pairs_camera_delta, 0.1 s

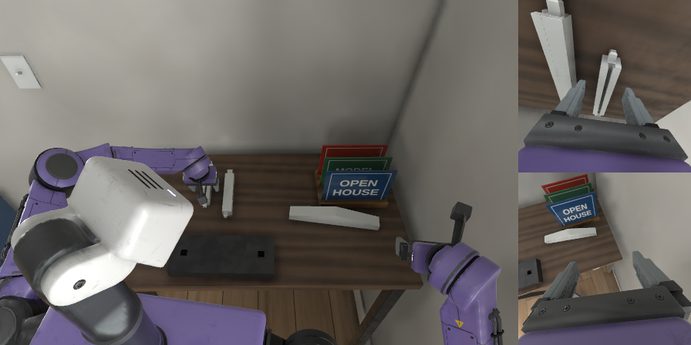R 338 151 699, 22 2 98, 97 7 -22, 94. L -178 46 1149, 0 37 93, -100 0 0, 66. Base. Camera 939, -1 -66 -75

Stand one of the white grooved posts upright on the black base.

R: position x=+0 y=+0 z=+0 | L: position x=+0 y=+11 z=+20 rotation rx=+0.1 ry=+0.2 rz=+0.1
